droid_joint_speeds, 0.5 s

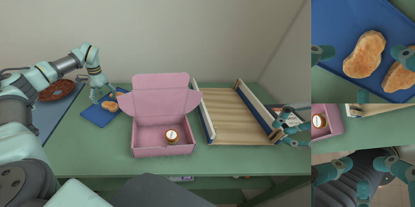R joints 103 52 -81 110 -94 97 -44, 446 -164 251, 3 44 -90, -25 -87 -44, 31, tips 0 -24 147, 20 12 147, -20 12 147. L joints 80 72 -76 81 -131 114 31, 461 549 83, 0 0 -100, 48 88 0, 79, tips 0 48 146, 41 -24 146, -41 -24 146. Torso joints 398. Base. Head 28 42. Camera 99 40 541, 66 35 -67, 47 -88 0

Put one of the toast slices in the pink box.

[0.00, 0.00, 0.00, 0.00, 0.00, 0.00, 0.00, 0.78, 0.000, 0.000, 0.000, 0.000, 0.000, 0.000, 0.000, 0.000, 0.000, -0.13, -0.13, 0.01, -0.04, 0.04, -0.16, 0.01, 0.44, 0.000, 0.000, 0.000, 0.000, 0.000, 0.000, 0.000, 0.000, 0.000, 0.000, 0.000, 0.000, 0.000, 0.00, 0.00]
